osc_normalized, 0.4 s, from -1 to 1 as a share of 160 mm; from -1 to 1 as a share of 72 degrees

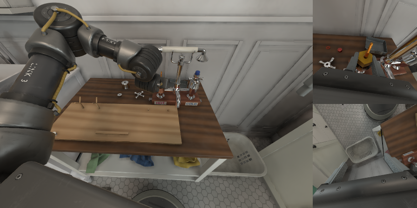R 472 -360 271, 0 0 -100, 0 100 0, 110. L 621 138 130, 84 -3 -54, -4 -100 1, 36. Base. Head 16 44. Camera 129 23 456, 69 20 -70, 28 -96 0

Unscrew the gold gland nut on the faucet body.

[0.002, 0.002, 0.000, 0.000, 0.000, 0.000, -1.00, 0.000, 0.000, 0.000, 0.002, -0.001, -0.001, 0.12, 0.000, 0.000, 0.000, 0.000, 0.000]
